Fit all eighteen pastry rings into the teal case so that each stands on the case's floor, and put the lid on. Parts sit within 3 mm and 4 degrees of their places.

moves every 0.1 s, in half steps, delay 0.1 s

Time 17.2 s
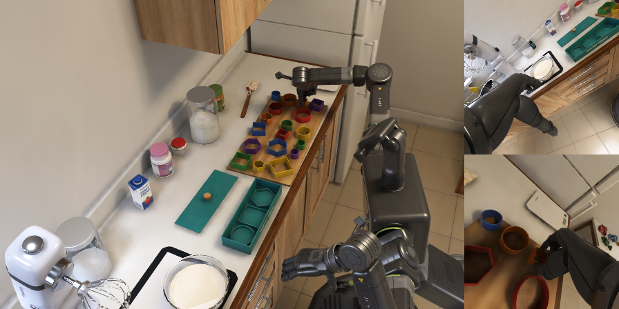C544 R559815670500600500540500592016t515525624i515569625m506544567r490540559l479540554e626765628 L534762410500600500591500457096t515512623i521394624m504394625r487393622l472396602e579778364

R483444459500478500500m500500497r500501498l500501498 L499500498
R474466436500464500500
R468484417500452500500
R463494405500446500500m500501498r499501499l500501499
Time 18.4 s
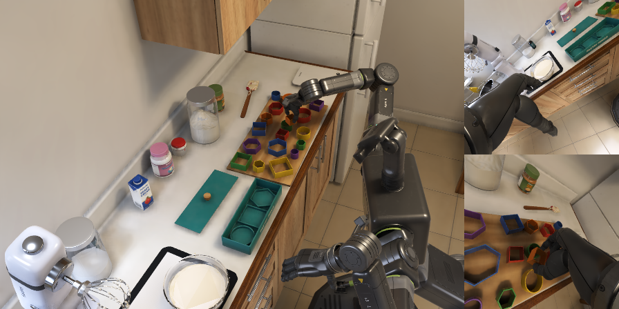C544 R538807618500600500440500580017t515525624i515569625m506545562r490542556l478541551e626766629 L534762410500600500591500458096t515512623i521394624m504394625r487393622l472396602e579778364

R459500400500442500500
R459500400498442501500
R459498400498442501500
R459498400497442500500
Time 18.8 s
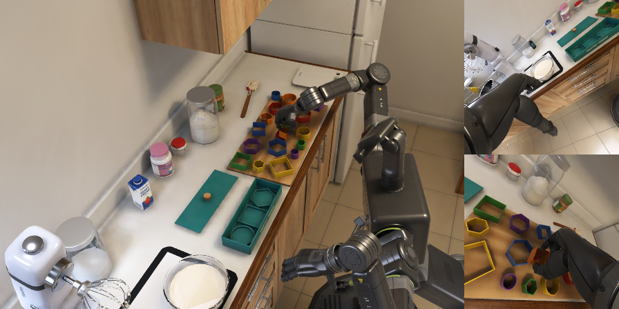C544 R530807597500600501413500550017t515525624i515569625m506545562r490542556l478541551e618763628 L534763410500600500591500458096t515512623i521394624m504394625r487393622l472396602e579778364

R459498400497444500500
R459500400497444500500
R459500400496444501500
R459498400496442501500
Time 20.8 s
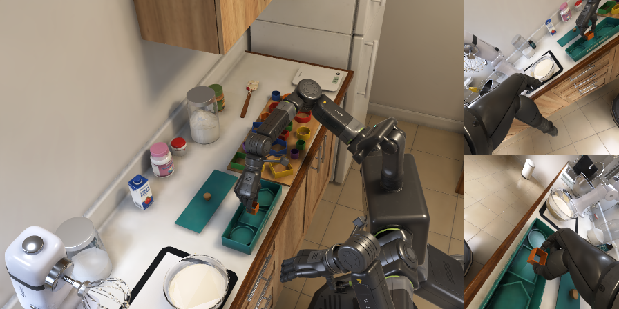C544 R497813514500600500458501409017t515525624i515569625m506545562r490542556l478541551e551760599 L533763410500600500591500457096t515512623i521394624m504394625r487393622l472396602e579778364

hold
hold
hold
hold
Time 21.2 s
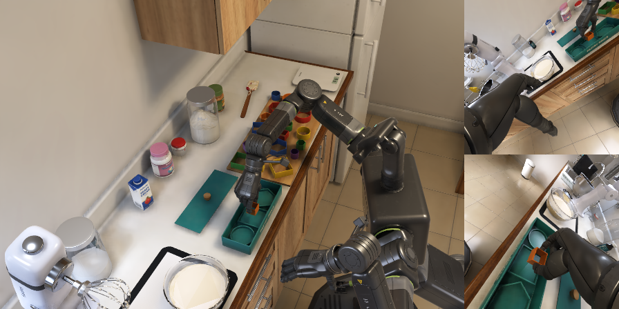C544 R498813514500600500458500409017t515525624i515569625m506545562r490542556l478541551e551760599 L533763410500600500591500458096t515512623i521394624m504394625r487393622l472396602e579778364

hold
R504498502
R505498503
hold
hold
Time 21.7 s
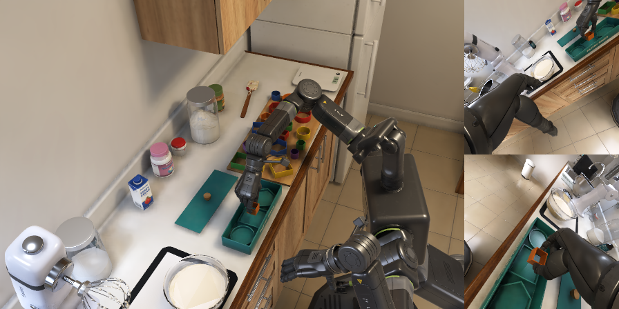C544 R498813514500600500458500409017t515525624i515569625m506545562r490542556l478541551e552760600 L533763410500600500591500457096t515512623i521394624m504394625r487393622l472396602e579778364

R503498503
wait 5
R501504504
R498512507500502500500
R499522508
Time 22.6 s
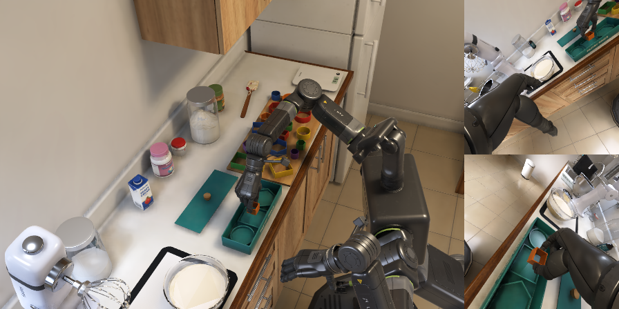C544 R498815514500600500458500409017t515525624i515569625m506545562r490542556l478541551e552761600 L533763410500600500591500458096t515512623i521394624m504394625r487393622l472396602e579778364

R501530507498502501500
R501532504
R503530503t502514496r500501499
R501524502
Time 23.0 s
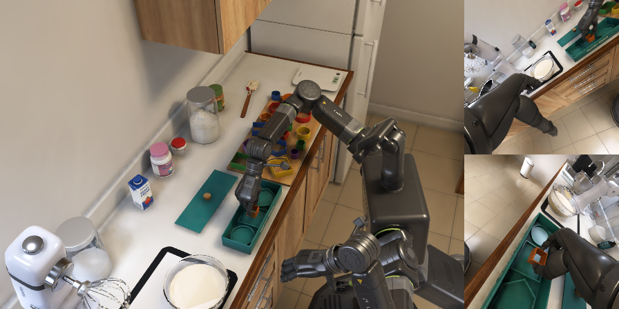C544 R498820515500600500457500410017t515525624i515569625m506545562r490542556l478541551e551763601 L533763410500600500591500458096t515512623i521394624m504394625r487393622l472396602e579778364

R501518502
R501512502
R503506503
R503502503
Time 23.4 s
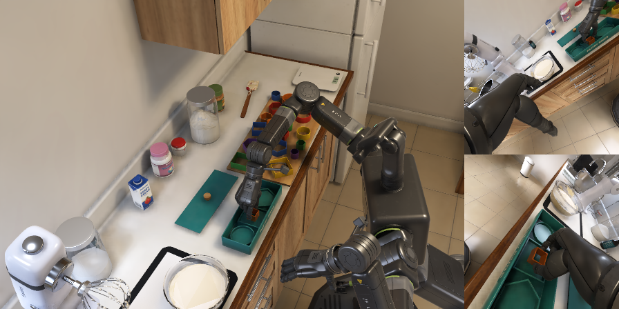C544 R498824515500600500457500410017t516525624i515569625m506545562r490543556l478541551e551764601 L533763410500600500591500458096t515512623i521394624m504394625r487393622l472396602e579778364

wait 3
Rt501507499i501494499
Rt500499500i500499500
Ri500501500
Rt500499500i500501500
Rt500499500i500502500
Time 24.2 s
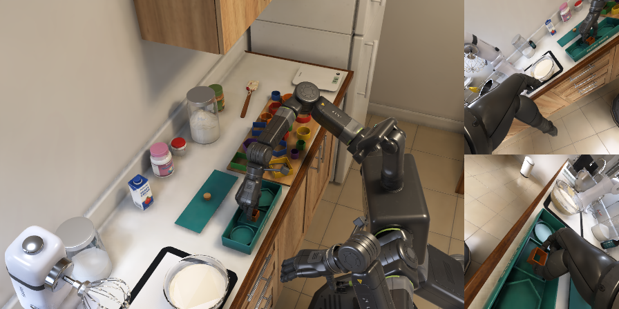C544 R498825515500600500457500410020t516523624i515571625m506545562r490543556l478541551e551764601 L533763410500600500591500457096t515512623i521394624m504394625r487393622l472396602e579778364

Rt500497500i500503500
Rt500491500i500509500m500499504r500499504l500500502
Rt500489500i500510500m500499506r500499503l500499503
Rm500501507r500498507l501498506
Rm500500506r500499504
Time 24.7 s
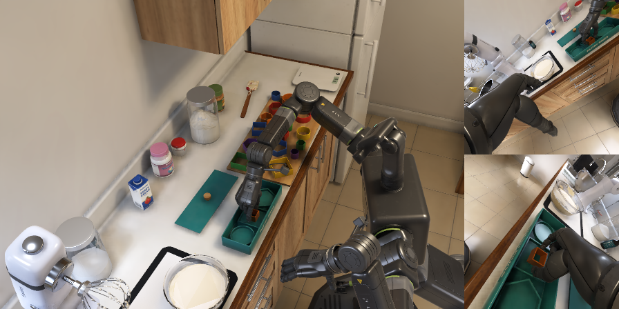C544 R498825515500600500457500410034t516513624i515581625m506544568r490541560l478540554e551764601 L533763410500600500591500457096t515512623i521394624m504394625r487393622l472396602e579778364

Rm500500505l500500503
Rm500499504r500500502l500500502
R501494502r500500502l500500502
R501488502r500500502
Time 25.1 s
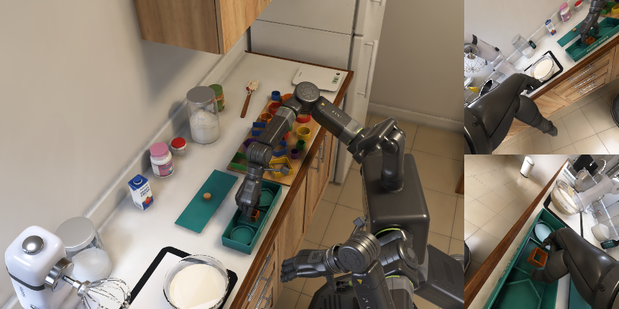C544 R498824515500600500457500410036t516511624i515582625m506544574r490541564l478540558e551764601 L533763410500600500591500458096t515512623i521394624m504394625r487393622l472396602e579778364

R501472502r500500502
R503450503l500500501
R505432512500504500500
R509426526500512500500
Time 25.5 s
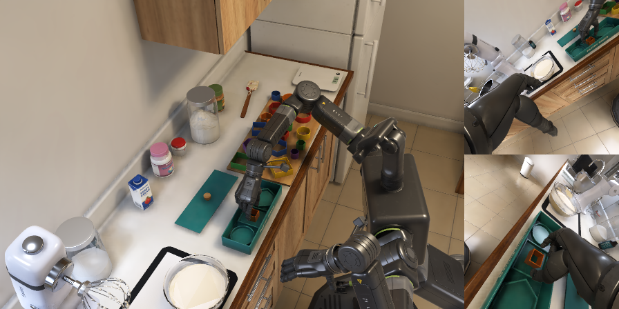C544 R498818515499600500457500410036t516511624i515582625m506543574r490541565l478539559e553761601 L533763410500600500591500458096t515512623i521394624m504394625r487393622l472396602e579778364

R520438554499524498500
R530462585500538500500e569484556
R537482608500548500500e588492569
R541492618500552500500e597500570
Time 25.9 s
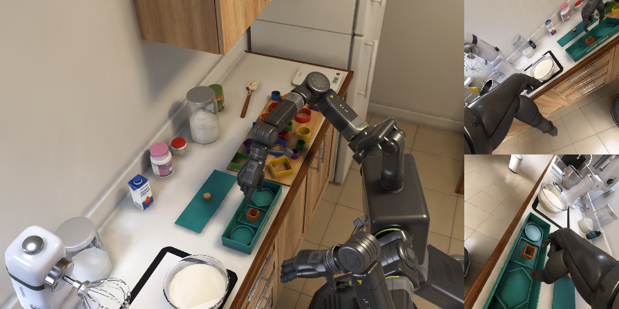C544 R503807531499600500436499424036t516511624i515582625m506543574r490541565l478539560e567757612 L533763410500600500591500457096t515512623i521394624m504394625r487393622l472396602e579778364

R540496621502554499500
R540498621502554499500
R540500624502554499500
R540500624502556499500
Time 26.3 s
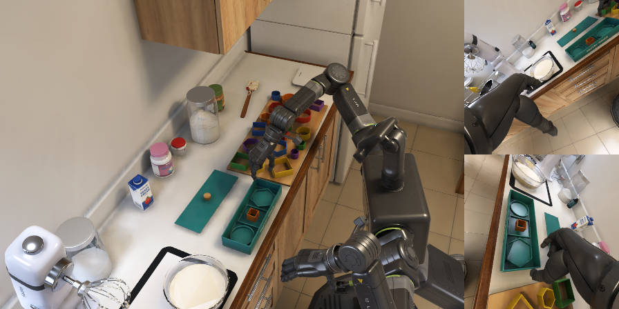C544 R511807556499600499411499454036t516511624i515582625m506543574r490541566l478539560e587761625 L533763410500600500591500458096t515512623i521394624m504394625r487393622l472396602e579778364

R539500622502556499500e582562543
R540500624502556499500
R540500624502554499500
R540498624502554499500
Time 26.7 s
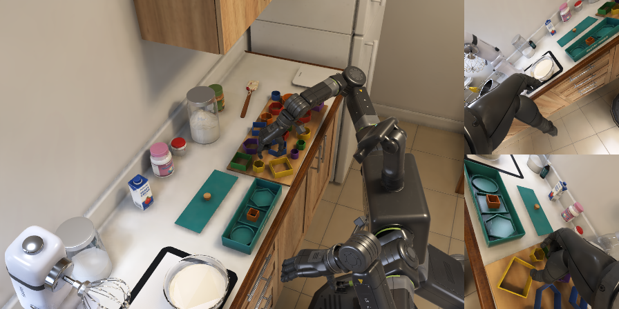C544 R518807578499600499401499486036t516511624i515582625m506543574r490541566l478539560e604775632 L533763410500600500591500457096t515512623i521394624m504394625r487393622l472396602e579778364

R539500625502556499500
R539502625503556497500
R538510621503554497500
R535518615503552497500
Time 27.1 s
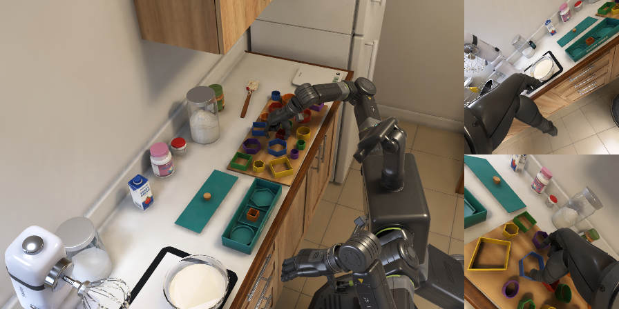C544 R527807603499600499403499525036t516511624i515582625m506543574r490541566l478539560e614792635 L534762410500600500591500457096t515512623i521394624m504394625r487393622l472396602e579778364

R530528593503542497500
R521532564503528497500
R512528535502516499500
R505518515e511508498
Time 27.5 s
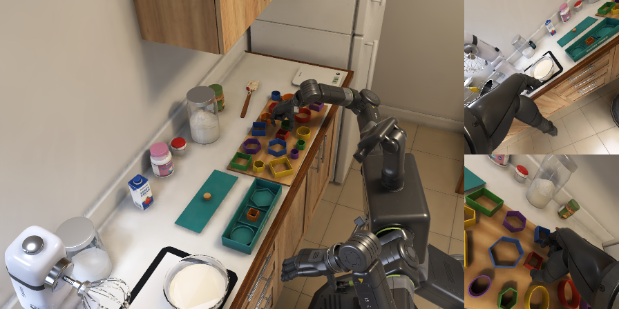C544 R532813620499600499413500549036t516511624i515582625m506543574r490541566l478539560e618803634 L534762410500600500591500458096t515512623i521394624m504394625r487393622l472396602e579778364

R500508503e504496499
hold
hold
hold
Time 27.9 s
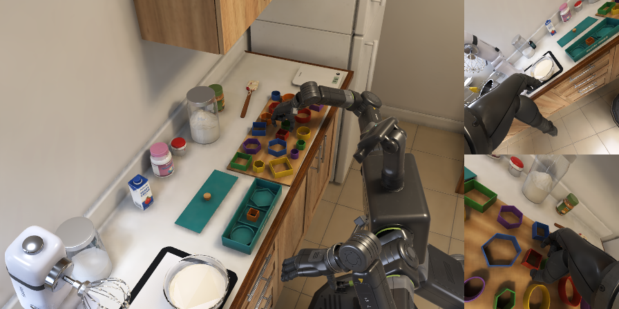C544 R532815620500600500414500551036t516511624i515582625m506543574r490541566l478539560e619803634 L534762410500600500591500458096t515512623i521394624m504394625r487393622l472396602e579778364

hold
hold
hold
R496500498
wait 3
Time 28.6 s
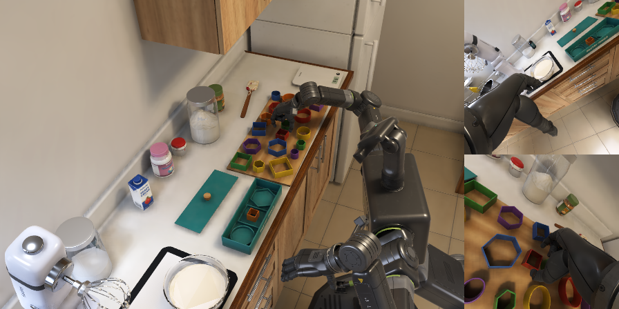C544 R532815620500600500414500551036t516511624i515582625m506543574r490541566l478539560e619802634 L534763410500600500591500458096t515512623i521394624m504394625r487393622l472396602e579778364

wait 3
R501506502
R500514503502502499500
R500524503
R500528503
R501528502
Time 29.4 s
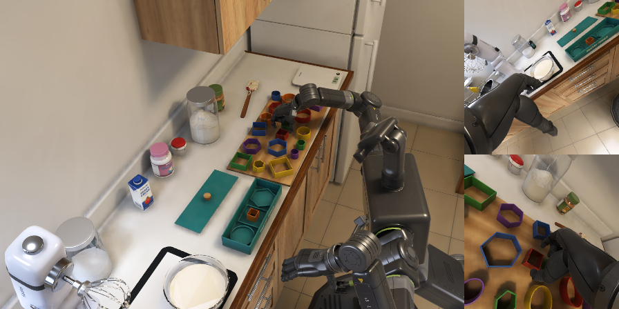C544 R532819621500600500414500551036t516511624i515582625m506543574r490541566l478539560e620804633 L534763410500600500591500458096t515512623i521394624m504394625r487393622l472396602e579778364

R500524500
R499518498
R500512500
hold
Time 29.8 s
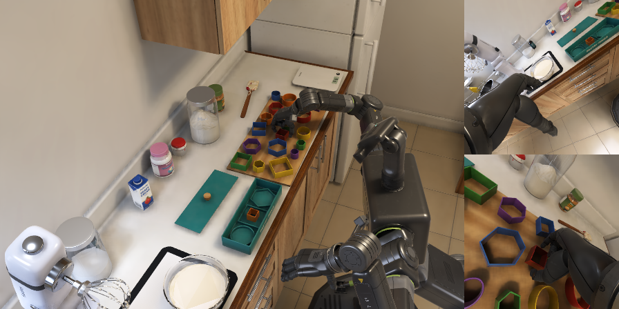C544 R532824621500600501414500551036t516511624i515582625m506543574r490541566l478539560e621807633 L534762410500600500591500458096t515512623i521394624m504394625r487393622l472396602e579778364

hold
hold
Rt500506500i500494500
Rt500511500i500489500
Rt500512500i500488500
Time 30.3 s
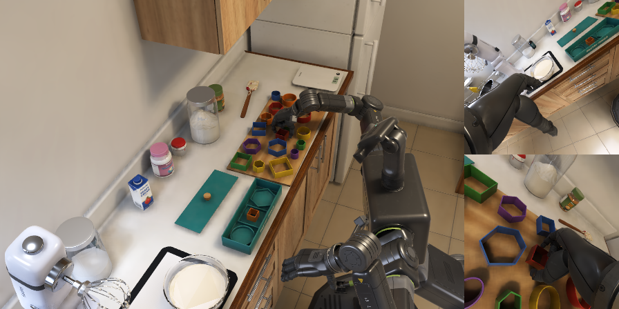C544 R532824621500600500414500551032t516514624i515579625m506543574r490541565l478539560e621807633 L534763410500600500591500458096t515512623i521394624m504394625r487393622l472396602e579778364

Rt499502500i500498500
Rt500505500i501494499m500500499r500500499l501500499
Rt500510498i501489497m500500497r500500497l501500497
Rt501513497i501487497
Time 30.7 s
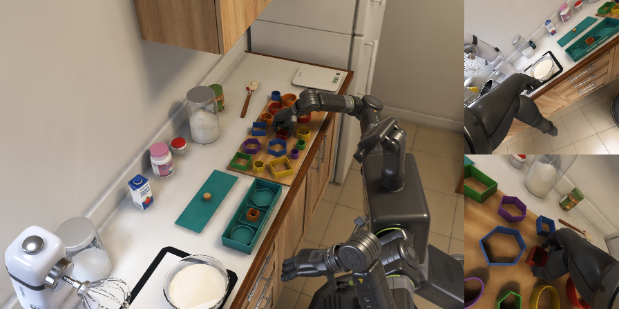C544 R532824621500600500414500551023t515519624i516572625m506544573r490541564l479540558e621807633 L534763410500600500591500458096t515512623i521394624m504394625r487393622l472396602e579778364

Rt501516497i501486497m500500497r500500497
R497496500t501515497m500500497r500500497l500500498
R497490500m500500497l500500498
R499472498m500500497r500500497l501501498
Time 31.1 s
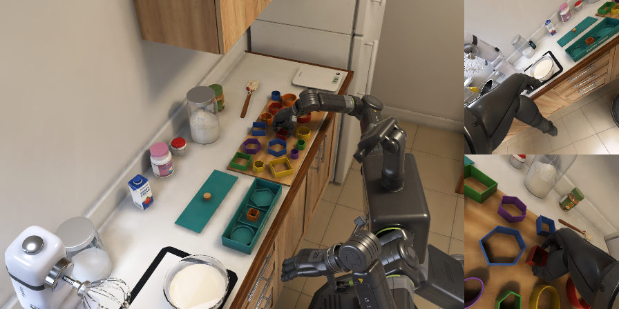C544 R532823621500600500414500551022t515520624i515572625m506544569r490541561l479540556e621806633 L534763410500600500591500458096t515512623i521394624m504394625r487393622l472396602e579778364

R500450500m500500497l501501498
R496434493500498500500m500500497r500501497l500501498
R492432478499490498500
R482444452499478498500m500501497l500500498
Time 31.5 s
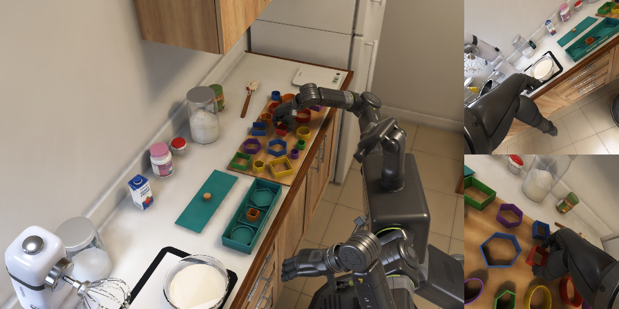C544 R532813620500600500414500550022t515520624i515572625m506544565r490541558l479541553e617799634 L534762410500600500591500458096t515512623i521394624m504394625r487393622l472396602e579778364

R474466420500464500500r499501498l500501498
R465484395500452500500
R462494382500446500500
R460498376498444501500
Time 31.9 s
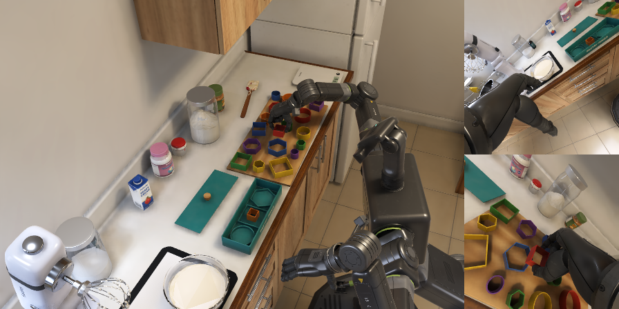C544 R526807603501600501403501525023t515520624i515572625m506545563r490542556l478542551e611786634 L534763410500600500591500458096t515512623i521394624m504394625r487393622l472396602e579778364

R459500375498444501500e450426488
R459500375498444501500e439428481
R459502375497442500500
R459500375497442500500
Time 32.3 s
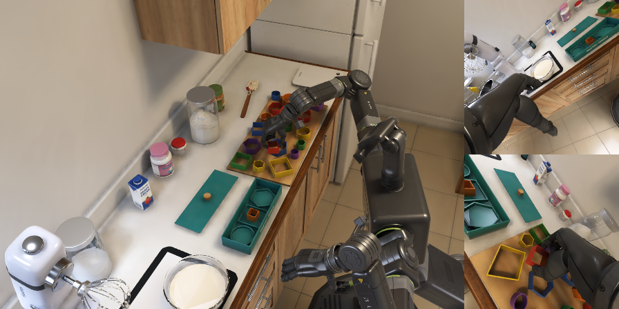C544 R517807574501600501402501480023t515520624i515572625m506545563r490542556l478542551e599769630 L533763410500600500591500457096t515512623i521394624m504394625r487393622l472396602e579778364

R460500376497442500500
R460500376497442503500e410452453
R458498378497444503500e403468449
R457500376497442503500
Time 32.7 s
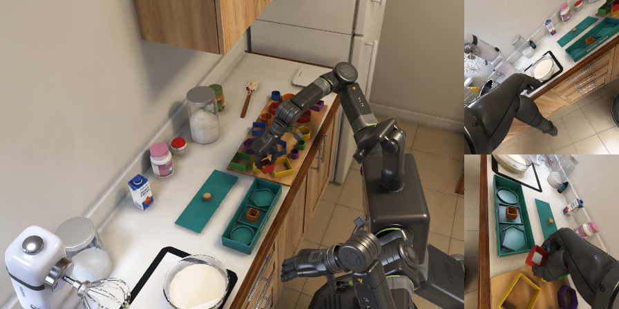C544 R510807552501600501415501447023t515520624i515572625m506545563r490542556l478542551e581758620 L533763410500600500591500458096t515512623i521394624m504394625r487393622l472396602e579778364

R457500376498442501500
R460504379498444501500
R465512388497448500500
R471522411497458500500
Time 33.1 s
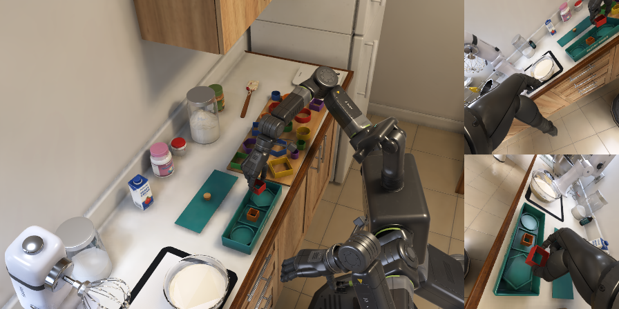C544 R500808524501600501446501416023t515520624i515572625m506545563r490542556l478542551e560756606 L533763410500600500591500458096t515512623i521394624m504394625r487393622l472396602e579778364

R480528440497472503500
R490526469497484503500
R498518489
hold
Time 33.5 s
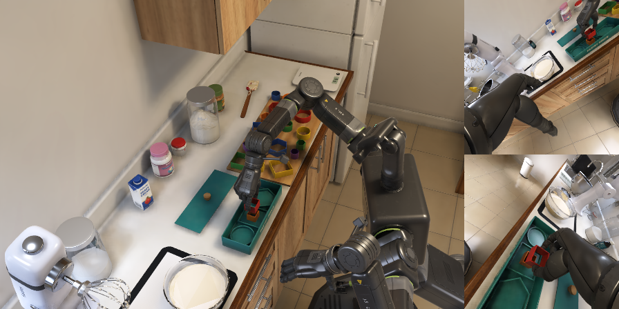C544 R497813515500600500458500409023t515520624i515572625m506545563r490542556l478542551e552760600 L533763410500600500591500458096t515512623i521394624m504394625r487393622l472396602e579778364

hold
hold
hold
hold
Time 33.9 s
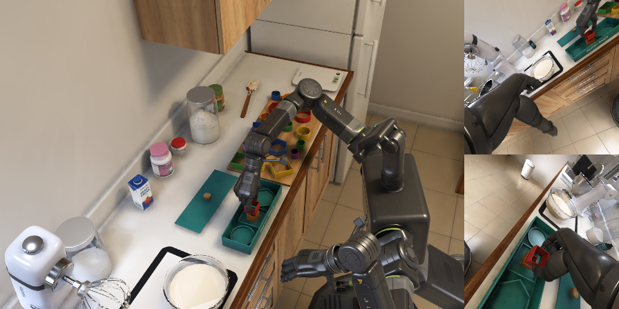C544 R497814515500600500458500409023t515520624i515572625m506545563r490542556l478542551e552760600 L533763410500600500591500458096t515512623i521394624m504394625r487393622l472396602e579778364

R503498503
R504498505
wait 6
R503500503
R504504502
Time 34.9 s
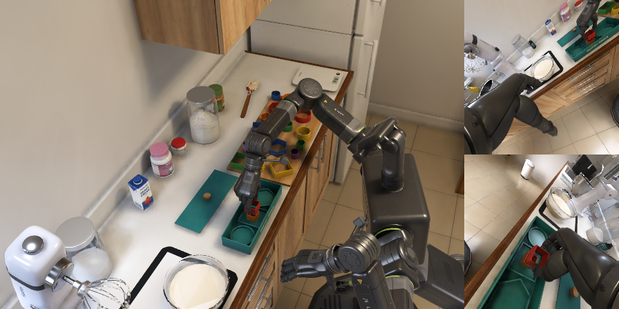C544 R497814515500600500458500409023t515520624i515572625m506545563r490542556l478542551e552760600 L533763410500600500591500458096t515512623i521394624m504394625r487393622l472396602e579778364

R503508500
R503510500
R501510502
R503510503
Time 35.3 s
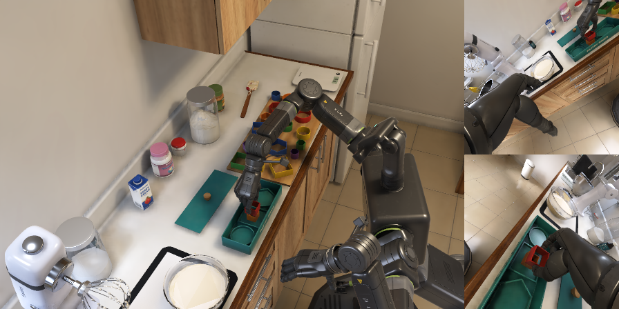C544 R498816515500600500458500409023t515520624i515572625m506545563r490542556l478542551e552761600 L533763410500600500591500457096t515512623i521394624m504394625r487393622l472396602e579778364

R503510503
R501510502
R501510502
R501510502500498500500
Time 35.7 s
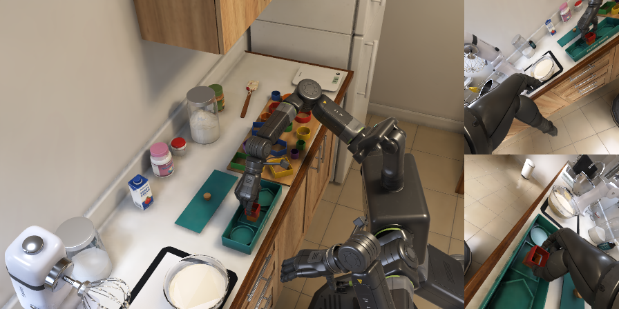C544 R498818515500600500458500409023t515520624i515572625m506545563r490542556l478542551e552761600 L533763410500600500591500458096t515512623i521394624m504394625r487393622l472396602e579778364

R503510503
R501510502
R501510502
R503510500
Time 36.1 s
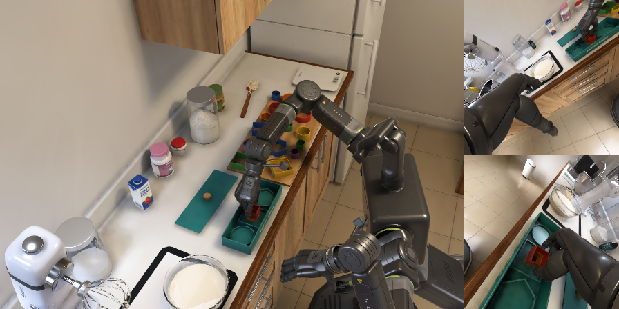C544 R497821515500600500459500409023t515520624i515572625m506545563r490542556l478542551e551762600 L533763410500600500591500458096t515512623i521394624m504394625r487393622l472396602e579778364

R504510502
R503510503
R501510502
R501510502e497510503
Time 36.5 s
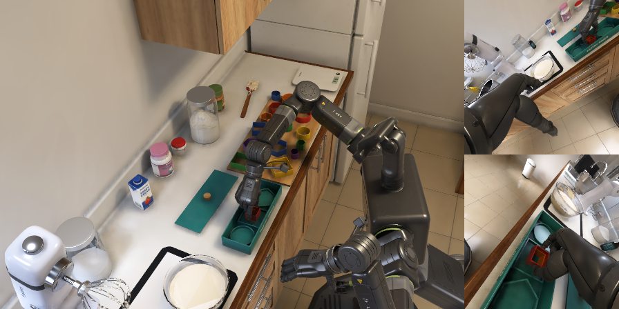C544 R498823515500600500459500409023t515520624i515572625m506545563r490542556l478542551e551763600 L533763410500600500591500458096t515512623i521394624m504394625r487393622l472396602e579778364

R501508502e497510503
R501504502
hold
hold
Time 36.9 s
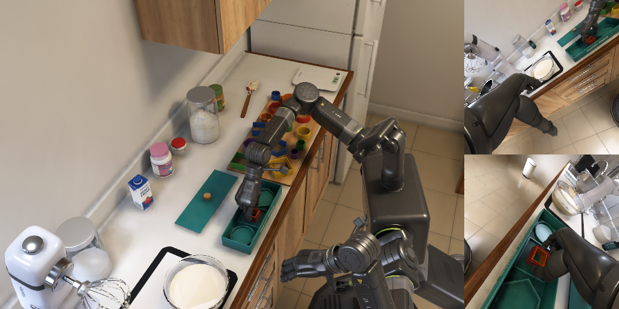C544 R498825515500600500459500409023t515520624i515572625m506545563r490542556l478542551e550765601 L533763410500600500591500458096t515512623i521394624m504394625r487393622l472396602e579778364

hold
Rt500509499i501492499r500501500
R503498503t500501500i500499500r500501500
Rt500499500i500501500r500499500
Rt500498500i500501500r500499500
Rt500498500i500502500
Rt500498500i500502500
Rt500493500i500507500m500499503r500499502l500499502
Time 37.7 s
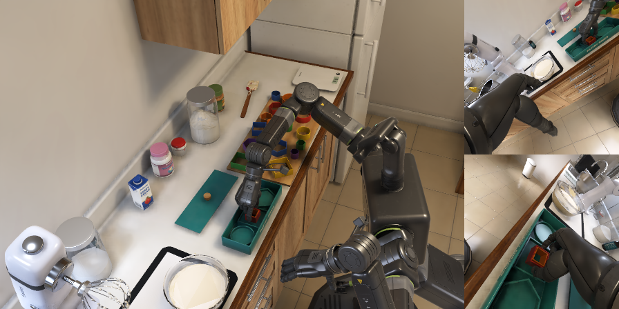C544 R498825515500600500459500409027t515518624i515575625m506545563r490542556l478542551e550765601 L533763410500600500591500458096t515512623i521394624m504394625r487393622l472396602e579778364

Rt500490500i500511500m500499507r500499503l500499503
Rm500498507r500499507l501497504
Rm500500506l501499505
Rm500500505l500500503
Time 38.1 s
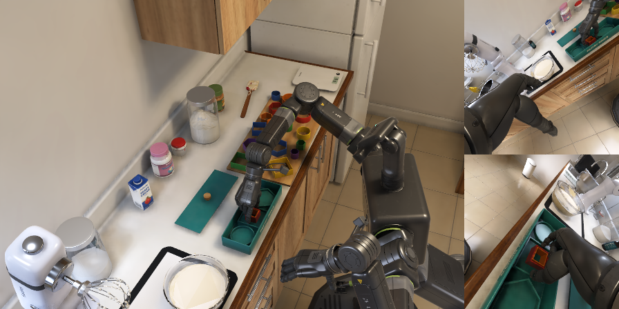C544 R498825515500600500459500409041t515508624i515586625m506543570r490540562l479539556e550765601 L533763410500600500591500458096t515512623i521394624m504394625r487393622l472396602e579778364

Rr500501503l500500503
R501496502r500500502
R501490502r500500502
R501476502l501500501
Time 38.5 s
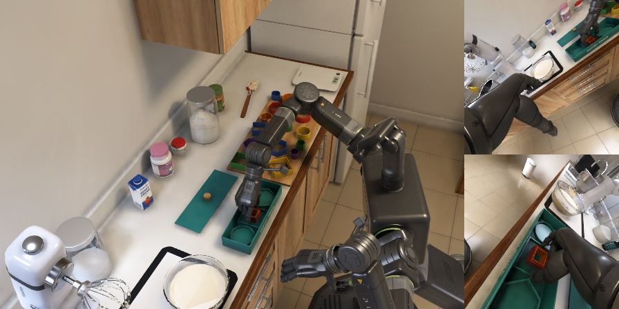C544 R498824515500600500459500409042t515507624i515586625m506543574r490540565l478539558e550764601 L533763410500600500591500458096t515512623i521394624m504394625r487393622l472396602e579778364

R503452503r500500501
R505434509
R514428522500506500500
R523434546500514500500
